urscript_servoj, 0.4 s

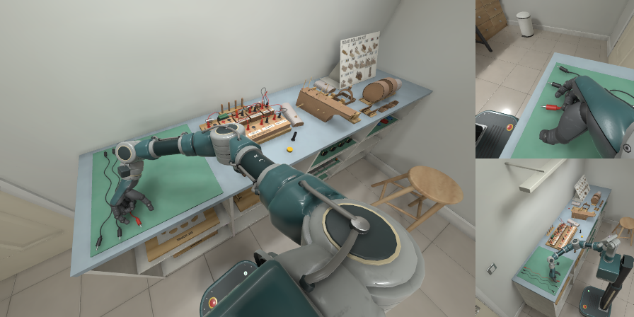R joints 71 11 -88 64 116 -71 -29, 470 126 842, -56 -6 -83, 9 99 -13, 48, tips 14 3 124, 14 89 125, 6 43 75, -10 40 66, -22 39 59. Torso joints 682. Base. Head -36 52. Camera 116 -46 1397, 50 -36 -79, -58 -81 0
servoj([1.2310, 0.1855, -1.5328, 1.1096, 2.0180, -1.2320, -0.4994])
rq_move(129)
set_thumb([0.014, 0.003, 0.124])
set_index([0.014, 0.089, 0.125])
set_middle([0.006, 0.043, 0.075])
set_ring([-0.010, 0.040, 0.066])
set_little([-0.022, 0.039, 0.059])
set_torso([0.682])
set_base([0.000, 0.000, 0.0000])
set_head([-0.6207, 0.9005])

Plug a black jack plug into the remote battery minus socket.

servoj([1.2085, 0.0642, -1.4870, 0.9464, 2.0614, -1.1647, -0.5777])
rq_move(128)
set_thumb([0.015, 0.003, 0.123])
set_index([0.015, 0.090, 0.125])
set_little([-0.021, 0.039, 0.059])
set_base([0.000, 0.000, 0.0003])
set_head([-0.6216, 0.9021])
